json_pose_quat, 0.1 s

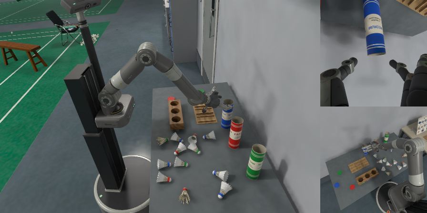R 785 154 259, 70 52 -48, -52 84 15, 92, tips 0 -59 176, 30 123 158, 0 56 178, -30 124 157. Base. Camera 580 -1069 1133, -16 79 -59, 99 12 -9
{"arm": {"position": [0.785, 0.154, 0.259], "rotation": [0.467, -0.201, 0.837, 0.202], "gripper": 0.092, "thumb": [0.000, -0.059, 0.176], "index": [0.030, 0.123, 0.158], "middle": [0.000, 0.056, 0.178], "ring": [-0.030, 0.124, 0.157]}, "base": [0.000, 0.000, 0.000]}

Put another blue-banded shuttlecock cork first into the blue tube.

{"arm": {"position": [0.771, 0.134, 0.235], "rotation": [0.402, -0.187, 0.876, 0.189], "index": [0.030, 0.124, 0.157], "middle": [0.000, 0.057, 0.178]}}
